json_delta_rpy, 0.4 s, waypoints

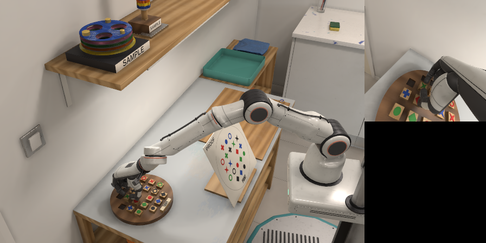R 844 210 795, 2 8 -100, 96 -28 0, 9, tips 24 42 155, 25 83 157, 9 62 97, -14 58 87, -30 57 78. Base. Camera 368 1173 1971, 18 -78 -60, -98 -22 -2

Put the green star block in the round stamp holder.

{"arm": {"position": {"x": -0.8, "y": 1.8, "z": -2.8}, "rotation": {"roll": -2.5, "pitch": -1.5, "yaw": 0.0}, "grip": 0.00, "thumb": {"thumb_x": 0.1, "thumb_y": 3.9, "thumb_z": -1.2}, "index": {"index_x": 0.3, "index_y": -3.1, "index_z": -1.3}, "middle": {"middle_x": -0.1, "middle_y": 0.1, "middle_z": 0.0}, "ring": {"ring_x": -0.1, "ring_y": 0.2, "ring_z": -0.3}, "little": {"little_x": 0.5, "little_y": -0.3, "little_z": 0.7}}, "base": {"forward": 0.0, "left": 0.1, "turn_left": 0.0}}
